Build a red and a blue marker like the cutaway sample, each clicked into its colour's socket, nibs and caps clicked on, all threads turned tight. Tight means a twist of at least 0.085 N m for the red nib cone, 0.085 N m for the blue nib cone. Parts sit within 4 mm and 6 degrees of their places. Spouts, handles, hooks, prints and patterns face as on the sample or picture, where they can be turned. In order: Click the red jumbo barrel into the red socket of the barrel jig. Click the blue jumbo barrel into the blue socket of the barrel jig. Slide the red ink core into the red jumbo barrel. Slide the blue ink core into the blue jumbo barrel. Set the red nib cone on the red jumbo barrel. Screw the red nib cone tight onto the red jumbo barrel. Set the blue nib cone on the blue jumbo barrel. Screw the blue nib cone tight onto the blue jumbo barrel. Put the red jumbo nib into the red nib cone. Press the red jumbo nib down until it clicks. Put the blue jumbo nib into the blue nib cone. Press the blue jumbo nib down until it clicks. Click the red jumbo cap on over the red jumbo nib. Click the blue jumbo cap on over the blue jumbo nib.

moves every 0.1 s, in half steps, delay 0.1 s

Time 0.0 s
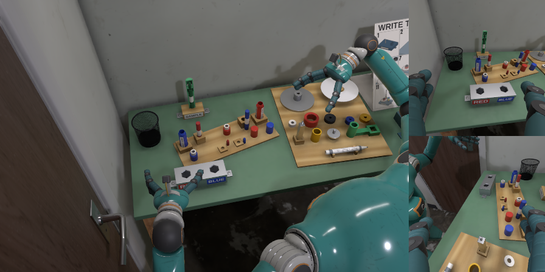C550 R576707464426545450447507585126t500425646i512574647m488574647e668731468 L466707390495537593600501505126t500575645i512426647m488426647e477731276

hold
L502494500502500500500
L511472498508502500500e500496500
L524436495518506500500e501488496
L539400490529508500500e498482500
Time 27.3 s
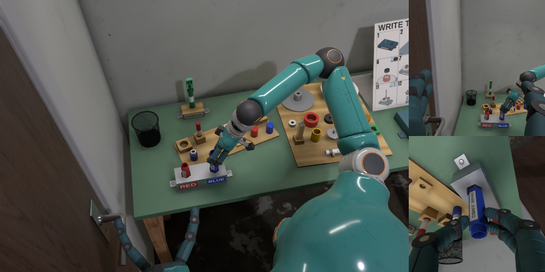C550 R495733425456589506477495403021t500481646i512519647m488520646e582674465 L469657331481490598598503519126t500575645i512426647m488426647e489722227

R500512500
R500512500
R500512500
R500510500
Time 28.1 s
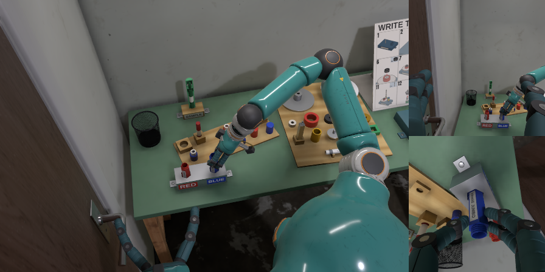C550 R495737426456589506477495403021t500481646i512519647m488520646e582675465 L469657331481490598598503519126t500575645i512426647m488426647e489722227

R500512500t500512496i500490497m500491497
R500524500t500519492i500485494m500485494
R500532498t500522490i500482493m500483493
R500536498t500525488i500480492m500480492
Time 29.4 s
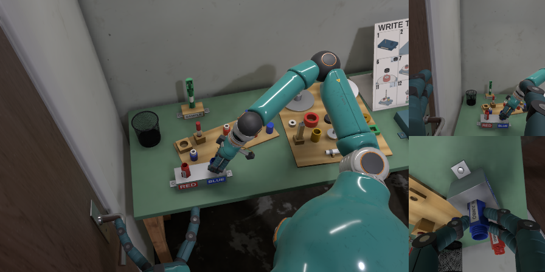C550 R495744426455589506477495403020t500482645i512518646m488520646e580678466 L469657331481490598598503519126t500575645i512426647m488426647e490722227

R500498500t500498500i500502500m500503500e498496498
R500488500t500497499i500503499m500504499
R498474502t500493500i500507500m500507500
R496454507t500492500i500507500m500505500
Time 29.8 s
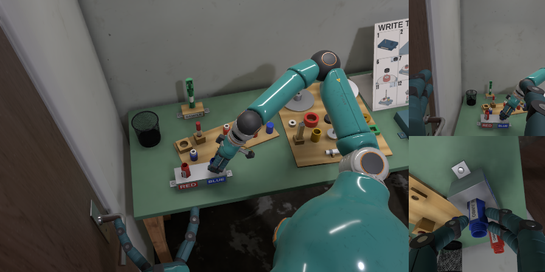C550 R495741426456589506477495403028t500478645i512522646m488524646e581677466 L469657331481490598598503519126t500575645i512426647m488426647e490722227

R494444519498502502500m500503501
R482454547495504503500
R472474574491504502500
R469490588489504502500
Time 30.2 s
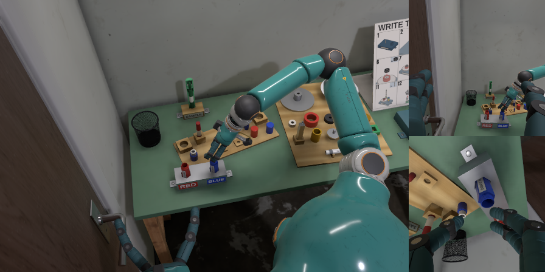C550 R491732435455589504475491404038t500472645i512527646m488527647e585677467 L469657331481490598598503519126t500575645i512426647m488426647e490722227

R469492590489506502500e512514509
R469494590491506502500
R467494587491506504500
R471496582491504502500
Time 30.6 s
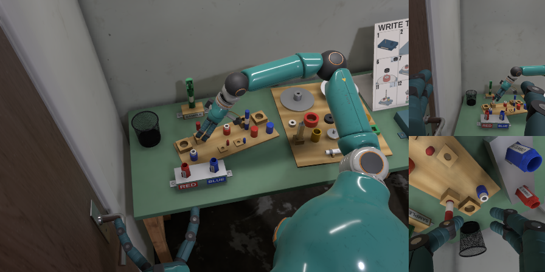C550 R484730454453588498471483406038t500472645i512527646m488527647e585681469 L469657331481490598598503519126t500575645i512426647m488426647e490722227

R475496570493504503500
R482496549495504503500
R487496532496502501500
R495500515
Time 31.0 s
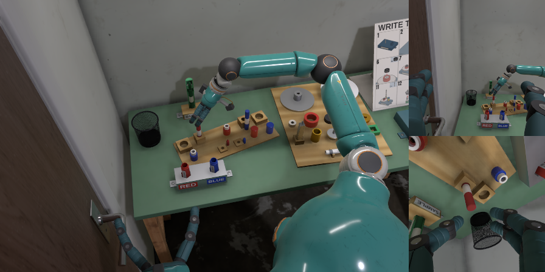C550 R480729466452588495470478407038t500472645i512527646m488527647e583684469 L469657331481490598598503519126t500575645i512426647m488426647e490722227

hold
hold
hold
R498514498502502500500m500499500
R499528496t500508498i500494499m500493498
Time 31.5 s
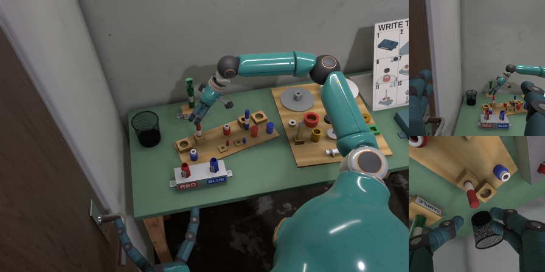C550 R479730466452588495469478407038t500472645i512527646m488527647e582684469 L469657331481490598598503519126t500575645i512426647m488426647e490722227

R499534496t500503500i500497500m500497500e500506502
R500532498t500507499i500495499m500494499e500506502
R500518500t500516495i500487497m500487497e500506502
Rt500503500i500498500m500498500e504502501
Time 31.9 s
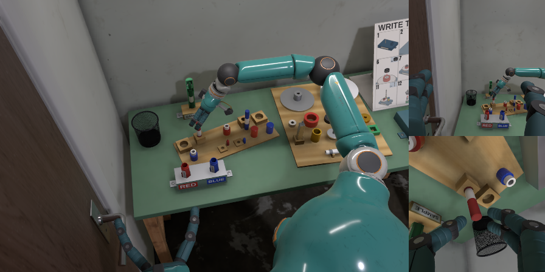C550 R479736466452588496469478407023t500480644i512521645m488520645e583686470 L469657331481490598598503519126t500575645i512426647m488426647e489722227

R500500500t500495502i500502501m500503501
hold
Rt500494502
Rt500503501i500497501m500497501
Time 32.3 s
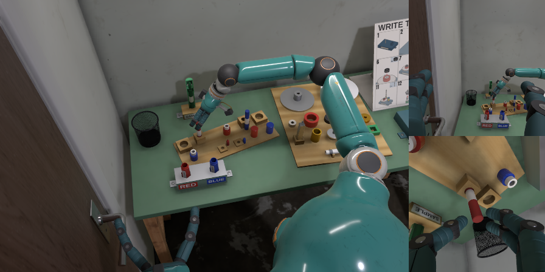C550 R479736466452588496469478407029t500476645i512522646m488522646e583686470 L469657331481490598598503519126t500575645i512426647m488426647e489722227

Rt500505500m500496500
Rt500506500i500496500m500495500
Rt500506500i500494500m500495500
Rt500505500i500494500m500495500
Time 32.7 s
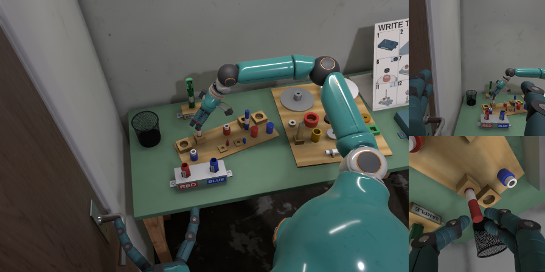C550 R479736466452588496469478407018t500482646i512518647m488517647e583686470 L469657331481490598598503519126t500575645i512426647m488426647e489722227

Rt500505500m500495500
Rt500506500i500494500m500495500
Rt500501500i500499500m500495500
Rm500495500
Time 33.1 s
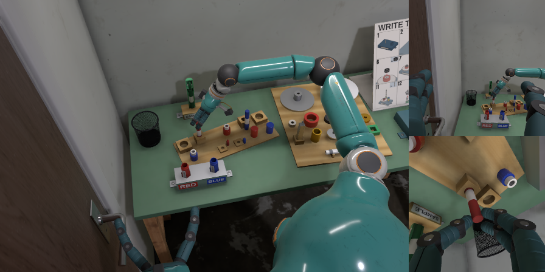C550 R479736466452588496469478407010t500486646i512514648m488512647e583686470 L469657331481490598598503519126t500575645i512426647m488426647e489722227

Rm500495500
Rm500495500
Rt500502499i500497499m500499500
Rt500506498i500495498m500498499
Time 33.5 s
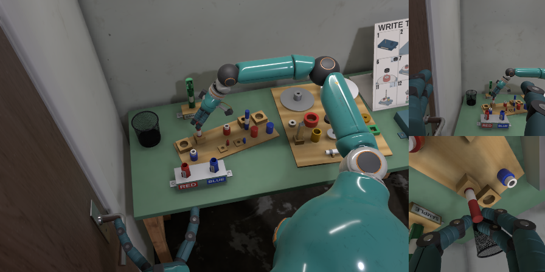C550 R479736466452588496469478407008t500486646i512514647m488507647e583686470 L469657331481490598598503519126t500575645i512426647m488426647e489722227

hold
R500498500t500506498i500495498m500498499
R500490500i500494498
R500476500
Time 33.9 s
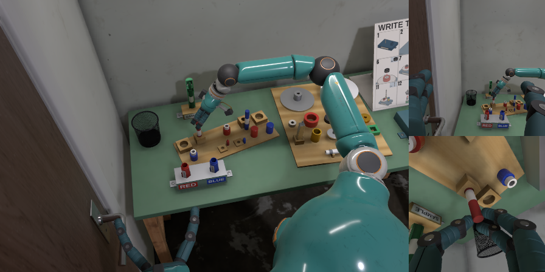C550 R479736466452588496469478407006t500487646i512514647m488506646e583686470 L469657331481490598598503519126t500575645i512426647m488426647e489722227

R500458500
R500444500
R498448500
R500460500
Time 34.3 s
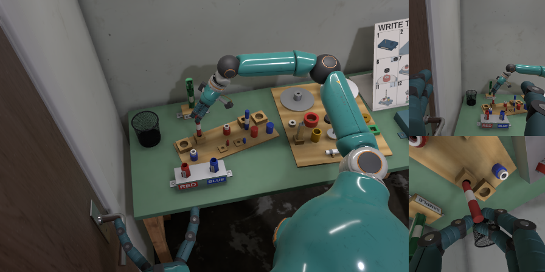C550 R479725466452588496469478407005t500488645i512514647m488505646e582683469 L469657331481490598598503519126t500575645i512426647m488426647e489722227

R500478500
hold
hold
R497496487e499490496
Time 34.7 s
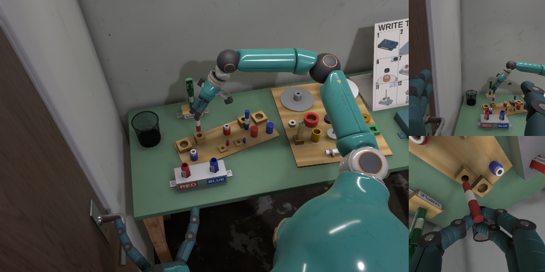C550 R479723466452588496469478407005t500488645i512514647m488505646e582682468 L469657331481490598598503519126t500575645i512426647m488426647e489722227

R492490470e493484492
R487482444498500500500e484480488
R481478425
R478472412498500500500
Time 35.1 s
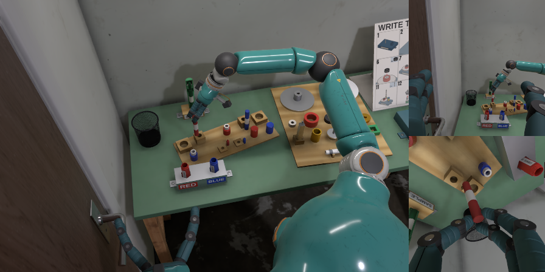C550 R477719455452588495469478408005t500488645i512514647m488505646e579678466 L469657331481490598598503519126t500575645i512426647m488426647e490722227

R477468403
R476468401496500499500e463470472
R475470403e458472469
R478472408496498501500e460472467
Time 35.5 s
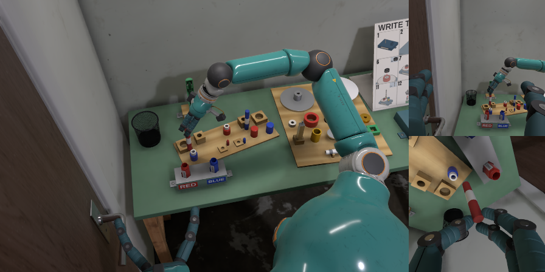C550 R472712433452588494468476408005t500488645i512514647m488505646e570672460 L469657331481490598598503519126t500575645i512426647m488426647e490722227

R482478419
R488498449498500500500
R494518478
R498518498
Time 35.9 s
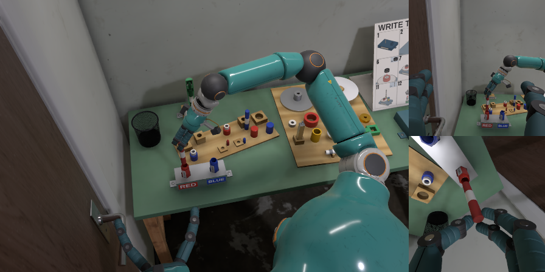C550 R469712421453588492469475408005t500488645i512514647m488505646e565669456 L469657331481490598598503519126t500575645i512426647m488426647e489722227

R500506502
hold
hold
R502504500
R504508503
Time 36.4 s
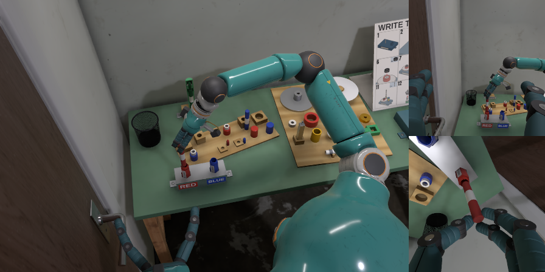C550 R469713421453588492469475408005t500488645i512514647m488505646e565670456 L469657331481490598598503519126t500575645i512426647m488426647e489722227

R504510503
R502510500
R500506498502500500500
hold
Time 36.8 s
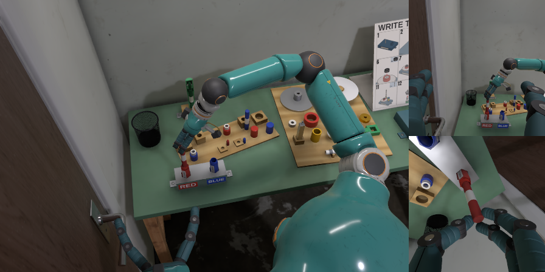C550 R469715422452588492469475408005t500488645i512514647m488505646e566670457 L469657331481490598598503519126t500575645i512426647m488426647e489722227

hold
hold
R500512500
R500524500
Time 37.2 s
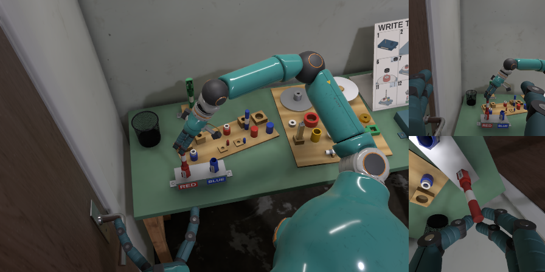C550 R469715421452588493469476408005t500488645i512514647m488505646e565671457 L469657331481490598598503519126t500575645i512426647m488426647e489722227

R500540502
R500550500
R500556500e498516508
R500556500e498516508
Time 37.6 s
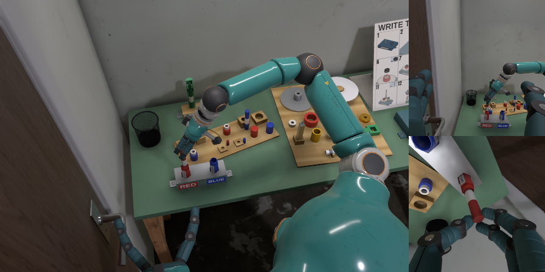C550 R469724422452588493469476408005t500488645i512514647m488505646e565674459 L469657331481490598598503519126t500575645i512426647m488426647e489722227

R500546500e498516508
R500538498e499512506
R500530500
R500520500
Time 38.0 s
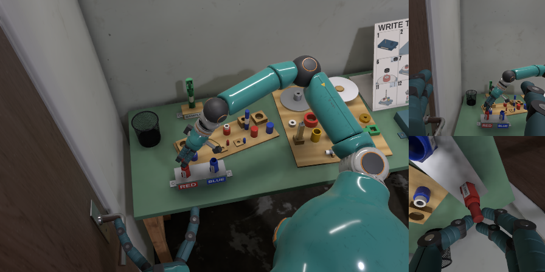C550 R469734422452588493469476408005t500488645i512514647m488505646e564677460 L469657331481490598598503519126t500575645i512426647m488426647e490722227

hold
R500502500
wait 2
Rt500502500i500497499
Rt500499500i500499500
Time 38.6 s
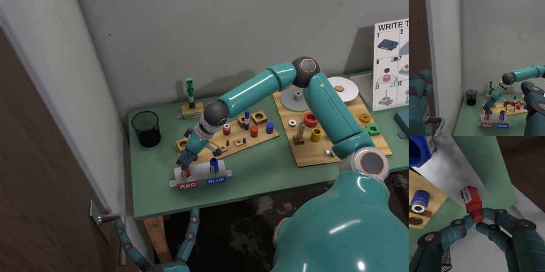C550 R469736422452588493469476408006t500488646i512515647m488505646e564678460 L469657331481490598598503519126t500575645i512426647m488426647e490722227

Rt500498500i500502500m500502500
Rt500497500i500503500m500503500
Rt500496500i500504500m500505500
Rt500492500i500507500m500512501
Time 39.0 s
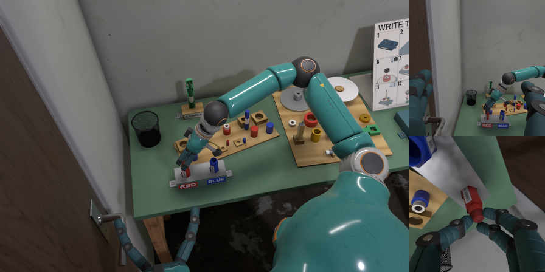C550 R469736422452588493469476408011t500485646i512517647m488508646e564678460 L469657331481490598598503519126t500575645i512426647m488426647e490722227

Rt500491500i500507500m500515501
Ri500504500
Ri500502499
hold
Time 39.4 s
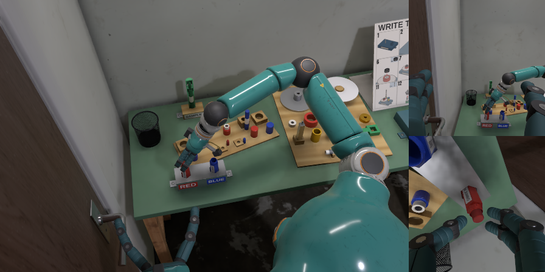C550 R469736422452588493469476408029t500476646i512523647m488522647e564678460 L469657331481490598598503519126t500575645i512426647m488426647e490722227

hold
hold
R502492500
R504480503
